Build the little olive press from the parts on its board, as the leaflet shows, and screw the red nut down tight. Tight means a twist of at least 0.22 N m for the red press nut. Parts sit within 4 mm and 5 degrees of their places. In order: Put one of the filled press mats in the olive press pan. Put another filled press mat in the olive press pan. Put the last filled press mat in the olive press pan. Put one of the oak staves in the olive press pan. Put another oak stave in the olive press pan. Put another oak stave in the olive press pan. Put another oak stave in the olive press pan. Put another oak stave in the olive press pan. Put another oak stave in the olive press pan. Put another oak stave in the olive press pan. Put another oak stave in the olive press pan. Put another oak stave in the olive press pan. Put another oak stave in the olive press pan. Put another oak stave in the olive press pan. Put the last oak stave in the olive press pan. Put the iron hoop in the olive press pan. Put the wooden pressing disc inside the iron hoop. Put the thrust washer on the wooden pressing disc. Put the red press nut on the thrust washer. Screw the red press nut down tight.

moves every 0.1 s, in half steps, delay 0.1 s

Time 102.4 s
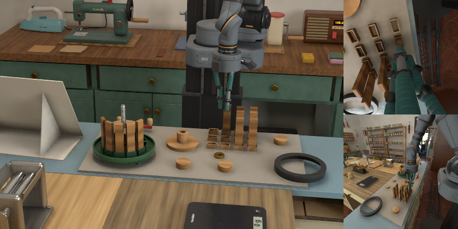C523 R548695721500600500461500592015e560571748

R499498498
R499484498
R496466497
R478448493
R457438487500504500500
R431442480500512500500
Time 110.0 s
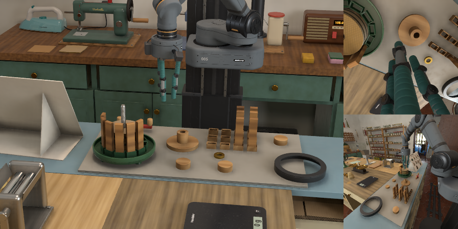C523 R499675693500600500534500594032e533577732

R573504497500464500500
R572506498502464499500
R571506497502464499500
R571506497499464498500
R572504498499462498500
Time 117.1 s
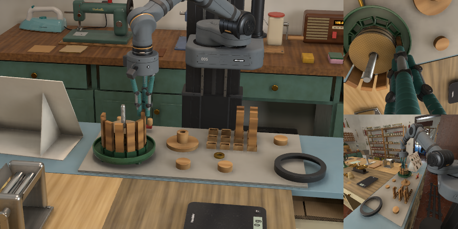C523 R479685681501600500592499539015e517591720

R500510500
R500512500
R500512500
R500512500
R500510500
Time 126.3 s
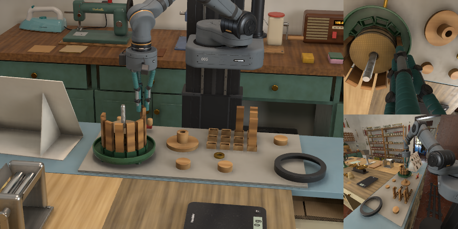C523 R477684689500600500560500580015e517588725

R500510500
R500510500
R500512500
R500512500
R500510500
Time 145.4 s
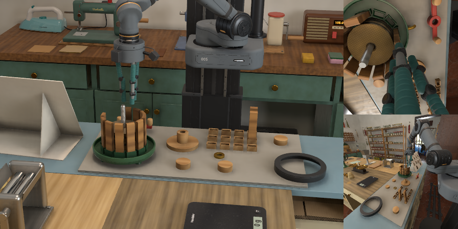C523 R468679698499600500461500592027e511585729

R609486505
R612494506
R610498507
R610500507
R609502505501500497500
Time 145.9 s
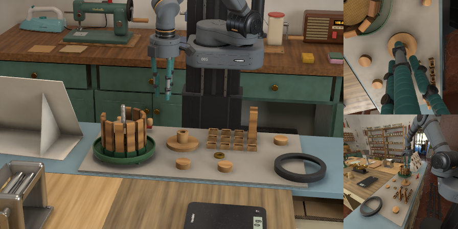C523 R498676700499600500462500592032e533576735

R609504505
R610504507
R612504506
R612504506
R609504505
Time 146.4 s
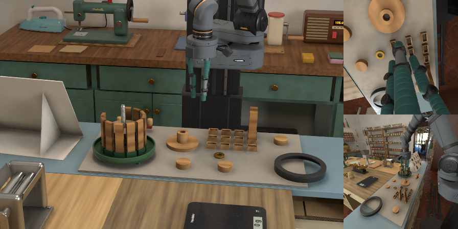C523 R528677702500600500462500592032e552571742

R610508507e559500525
R610510507e559504525
R608514506
R600522506499500498500
R582532504
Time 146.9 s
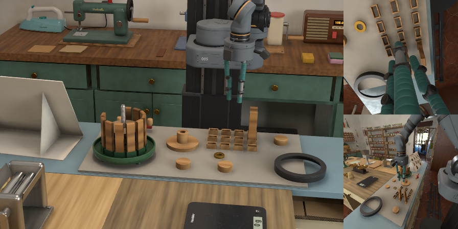C523 R558680704500600500462499592032e567571748

R561536504
R533532503
R512524501
R500514500
hold
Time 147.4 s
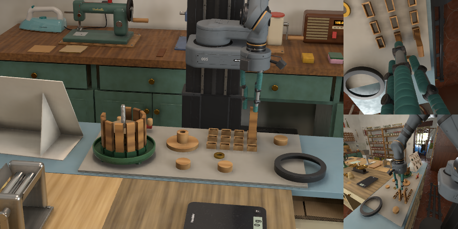C523 R569688704500600500462500592032e573574746

hold
hold
R499512498500498500500
R497526499500496500477
R498530501500498500500
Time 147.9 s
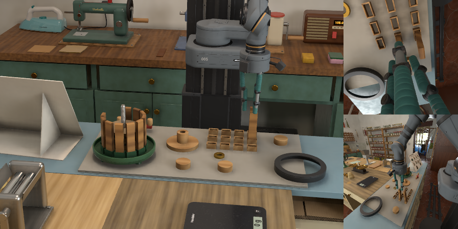C523 R569690704500600500461500592032e573575745

R500526500
R500516500
hold
hold
R500502500
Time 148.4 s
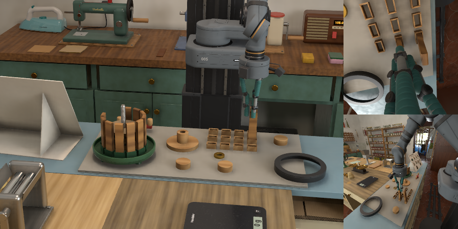C523 R569694704500600500460500592015e573577743

hold
R500500500
R500486500
R497470499
R482450500
R462440500
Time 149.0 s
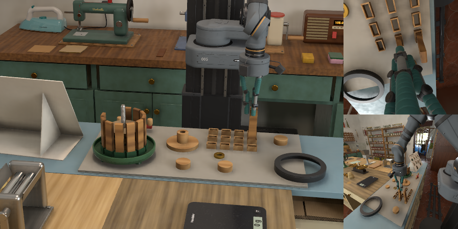C523 R569691704500600500460500592015e573575744

R436440498500498500500
R415446498500496500500
R404456499502494499500
R398464500503490501500
R397468498501488502500
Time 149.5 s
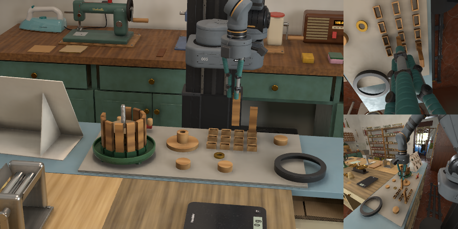C523 R551676704501600499457501590015e565569749

R398470500501486502500
R398470500501486502500e457504487
R398472500500486500500e451506485
R398472500500486500500e448508482
R397472498501486502500
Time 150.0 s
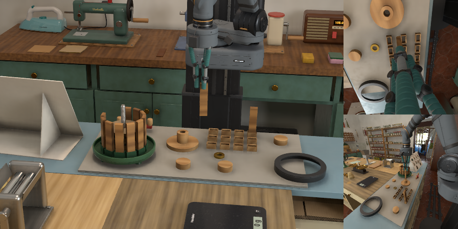C523 R523668704501600500446501584015e553569746

R398474500501486502500
R400474499500486500500
R397474498498486501500
R398476500498486501500
R400476499500486500500
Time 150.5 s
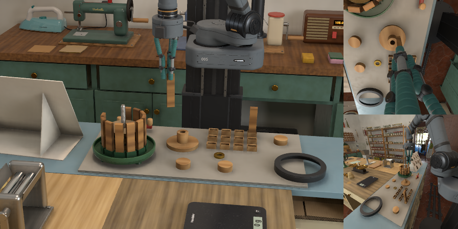C523 R495660703501600500435500576015e536571740

R397478498501486502500
R396480496498486501500
R398484495498486501500
R398496495498486501500
R404510490498488501500
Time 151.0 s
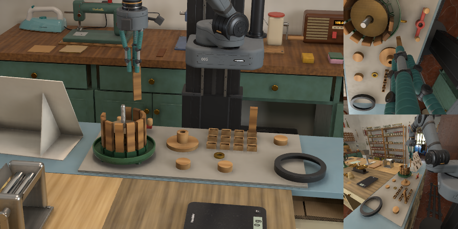C523 R467654702501600500425500566015e514575734

R428536484498492501500e438540481
R453562480499494503500e459544479
R485582476499496503500e485542481
R507588476e501538481
R517580480e513534486
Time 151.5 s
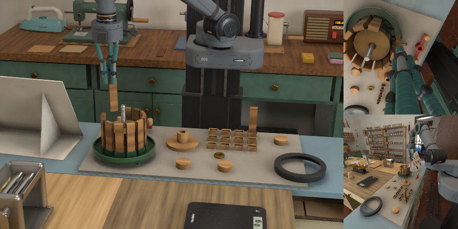C523 R450666698501600501420501560015e498586728

R518566486e513526491
R514546493
R505526497
R502512499
hold
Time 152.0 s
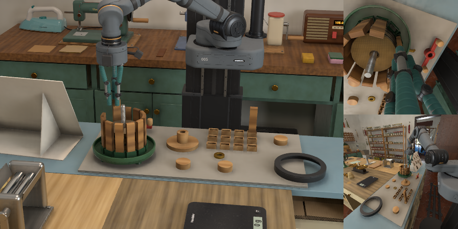C523 R453682695500600500420500560015e499593725

hold
hold
R501500502
R504504503498500501500
R503506501
R503508501
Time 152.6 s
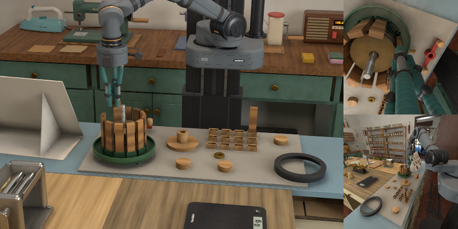C523 R453683695500600500420500560015e500593726

R500510500
R500512500
R500512500
R500512500
R500510500
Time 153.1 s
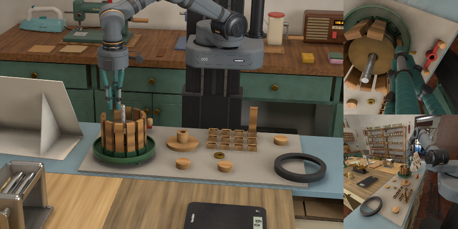C523 R453685695500600499420500560015e500594726

R500510500
R500512500
R500512500
R500508500
hold
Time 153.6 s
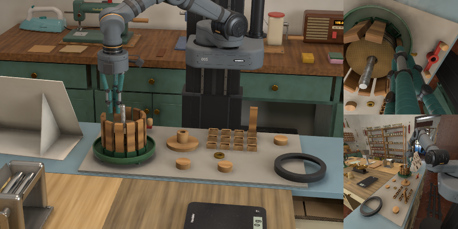C523 R453688695500600499420500560015e499595725

hold
R500500500500500500514
R500500500500500500512
hold
R500496500
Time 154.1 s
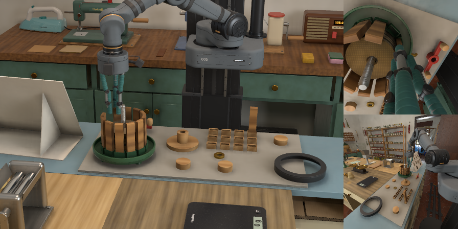C523 R453689695500600499420500560022e499595725

R500482500
R503466501
R520458503
R544456506501502502500
R573464509502504504500
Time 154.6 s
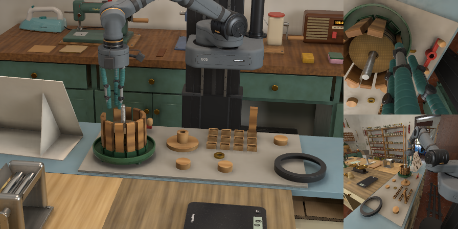C523 R455683695500600499420501560027e502591726

R597474512504506507505
R609484514506510511500
R610492516507514514500
R610498516508516516500
R608500515507518517500
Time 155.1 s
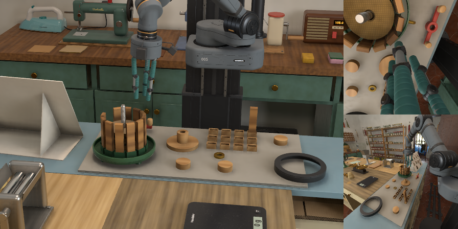C523 R480676699491600502425492566032e527580733

R609500514505518518500
R609502514505516518500e591492526
R609502514505516518500
R609502517505518518500
R608502515505518518500
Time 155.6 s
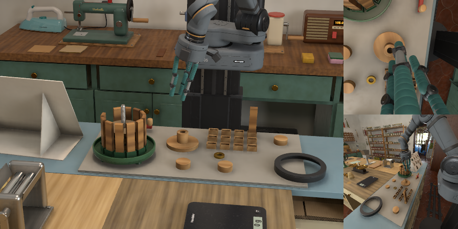C523 R510677703475596508439478576032e553576741

R609504514503516519500
R609504514501516520500
R610504516501516520500
R610506516500516518500
R609510517501514515500
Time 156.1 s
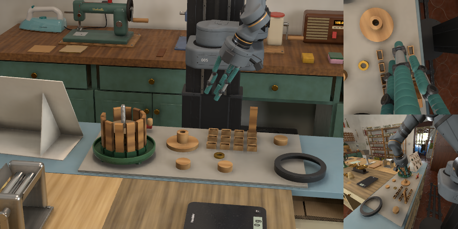C523 R540677708459590515457467584032e574577744

R606516516501508511500e567530503
R601522516501504506500
R585530519
R561536513500502500500
R532532506
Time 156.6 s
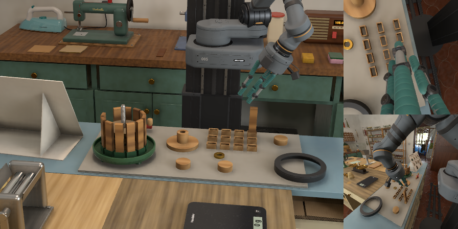C523 R567682713451585518467462587032e592584744

R513524502
R502512504
R499504503
hold
hold
